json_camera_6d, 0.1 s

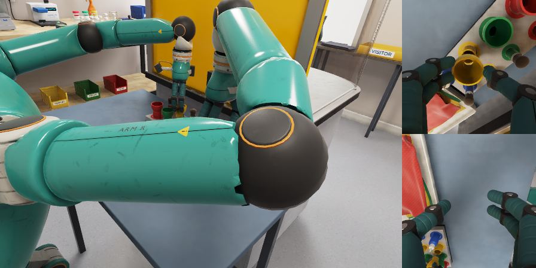R 40 4 555, -7 86 50, -70 31 -64, 49, tips 0 -34 145, 12 33 147, -12 33 147. L -71 -98 851, -9 88 47, 7 -46 88, 36, tips 0 27 145, 12 -26 146, -12 -27 146. Base. Camera 470, 7 -86 -50
{"right": {"position": [0.040, 0.004, 0.555], "rotation": [0.712, 0.395, -0.580, -0.698, 0.313, -0.644], "gripper": 0.049, "thumb": [0.000, -0.034, 0.145], "index": [0.012, 0.033, 0.147], "middle": [-0.012, 0.033, 0.147]}, "left": {"position": [-0.071, -0.098, 0.851], "rotation": [-0.994, -0.111, 0.023, 0.072, -0.464, 0.883], "gripper": 0.036, "thumb": [0.000, 0.027, 0.145], "index": [0.012, -0.026, 0.146], "middle": [-0.012, -0.027, 0.146]}, "base": [0.000, 0.000, 0.000]}

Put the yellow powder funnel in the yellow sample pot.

{"right": {"position": [0.040, 0.004, 0.555], "rotation": [0.712, 0.395, -0.580, -0.698, 0.313, -0.644], "gripper": 0.050, "thumb": [0.000, -0.034, 0.145], "index": [0.012, 0.033, 0.147], "middle": [-0.012, 0.034, 0.147]}, "left": {"position": [-0.072, -0.088, 0.856], "rotation": [-0.994, -0.107, 0.023, 0.070, -0.463, 0.884], "gripper": 0.021, "thumb": [0.000, 0.020, 0.143], "index": [0.012, -0.021, 0.145], "middle": [-0.012, -0.021, 0.145]}, "base": [0.000, 0.000, 0.000]}
